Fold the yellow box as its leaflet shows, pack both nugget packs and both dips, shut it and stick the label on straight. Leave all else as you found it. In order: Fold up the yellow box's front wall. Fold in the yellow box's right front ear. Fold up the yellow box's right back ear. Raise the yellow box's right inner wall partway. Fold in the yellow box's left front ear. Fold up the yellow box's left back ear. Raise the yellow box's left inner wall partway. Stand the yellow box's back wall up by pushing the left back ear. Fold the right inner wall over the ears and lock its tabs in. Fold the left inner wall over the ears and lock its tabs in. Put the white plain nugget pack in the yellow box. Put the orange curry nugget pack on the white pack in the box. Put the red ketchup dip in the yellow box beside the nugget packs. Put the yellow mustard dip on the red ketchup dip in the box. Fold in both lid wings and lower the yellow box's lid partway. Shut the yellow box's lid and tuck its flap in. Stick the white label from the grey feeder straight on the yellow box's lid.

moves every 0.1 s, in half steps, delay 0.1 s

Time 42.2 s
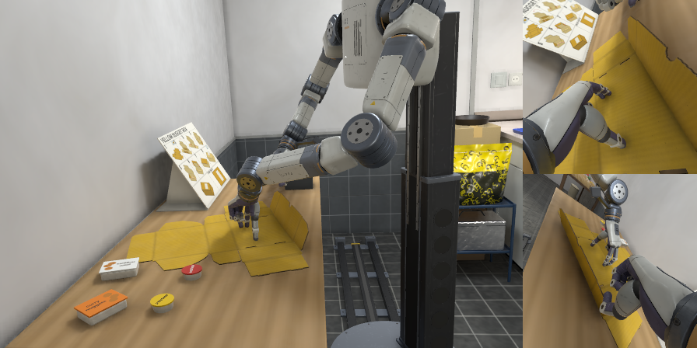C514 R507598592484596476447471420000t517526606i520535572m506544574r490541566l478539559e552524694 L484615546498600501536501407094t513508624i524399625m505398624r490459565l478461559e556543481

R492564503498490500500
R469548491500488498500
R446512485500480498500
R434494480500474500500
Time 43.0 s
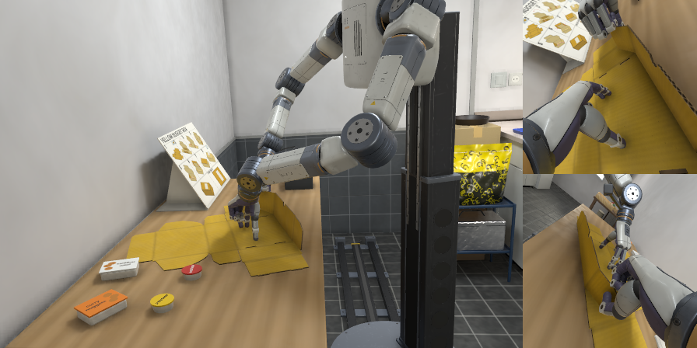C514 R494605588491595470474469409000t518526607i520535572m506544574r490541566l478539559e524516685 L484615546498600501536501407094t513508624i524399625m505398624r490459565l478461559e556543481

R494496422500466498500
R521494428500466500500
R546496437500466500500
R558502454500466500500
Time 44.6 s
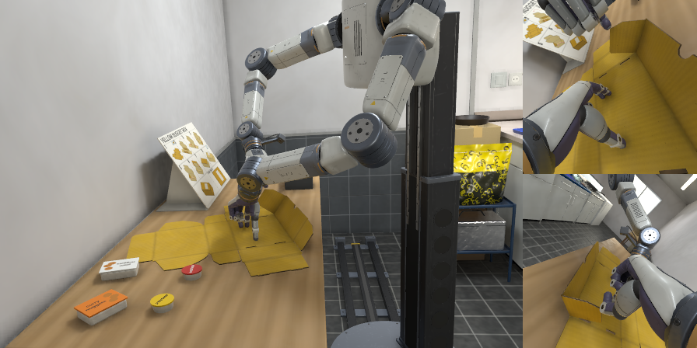C514 R498593574506595469519469407000t517526606i520535572m506544574r490541566l478539559e500498667 L484615546498600501536501407094t513508624i524399625m505398624r490459565l478461559e556543481

hold
hold
hold
R473496527510510501500
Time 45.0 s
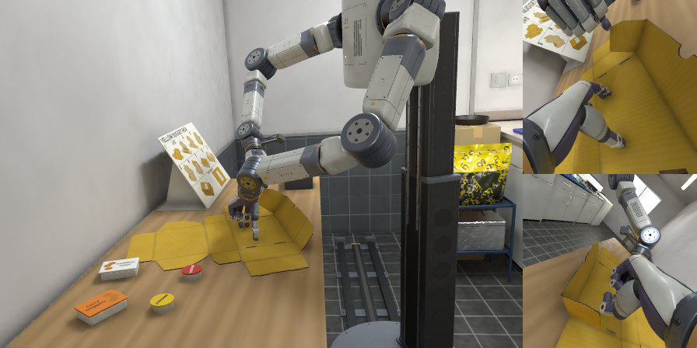C514 R498593574506595469519469407000t517526606i520535572m506544574r490541566l478539559e500498667 L484615546498600501536501407094t513508624i524399625m505398624r490459565l478461559e556543481

R445494556518522500500
R426500566522528502500
R421514556524526502500
R413528539524526502500
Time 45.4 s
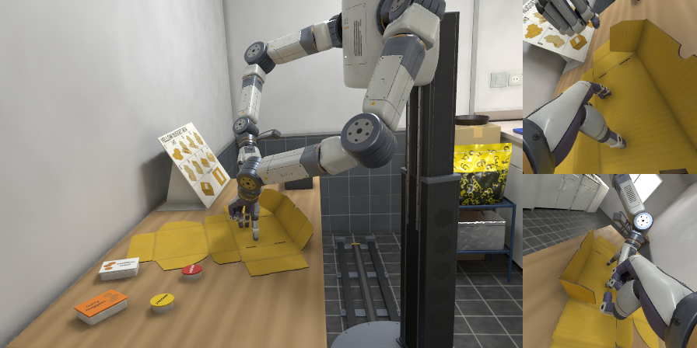C514 R489593583502598479507479403000t517526606i520535572m506544574r490541566l478539559e499491670 L484615546498600501536501407094t513508624i524399625m505398624r490459565l478461559e556543481

R412540523524528502500
R413550515524528502500
R413552511522526502500
R412554509522526502500
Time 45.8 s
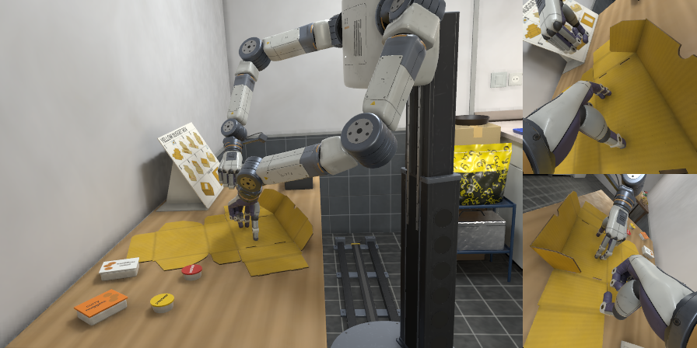C514 R471600590499600496488496401000t517526606i520535572m506544574r490541566l478539559e494489661 L484615546498600501536501407094t513508624i524399625m505398624r490459565l478461559e556543481

R416556508522526502500
R438560502514516503500
R464564498506506501500
R485560495
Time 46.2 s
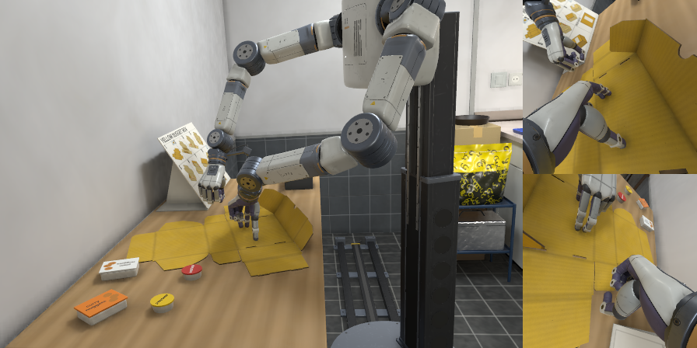C514 R455611592498600509472509404000t517526606i520535572m506544574r490541566l478539559e490494645 L484615546498600501536501407094t513508624i524399625m505398624r490459565l478461559e556543481

R495546492
R501528488
R503512486
R502506484
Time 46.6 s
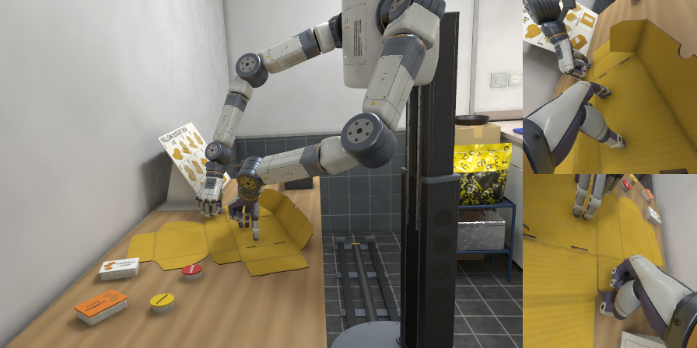C514 R454621591498599510472509405000t517526606i520535572m506544574r490541566l478539559e492503640 L484615546498600501536501407094t513508624i524399625m505398624r490459565l478461559e556543481

R503506486
R503506486
hold
hold
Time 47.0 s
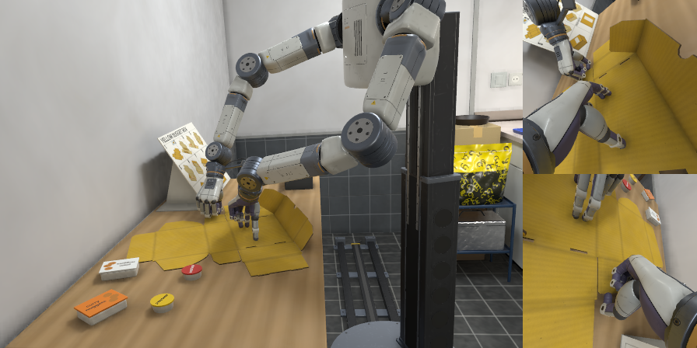C514 R454621590497599511472509405000t516525606i520535572m506544574r490541566l478539559e491503639 L484615546498600501536501407094t513508624i524400625m505398624r490459565l478461559e556543481

hold
hold
R501500490483498496500
R501490488469498493500 L508522495
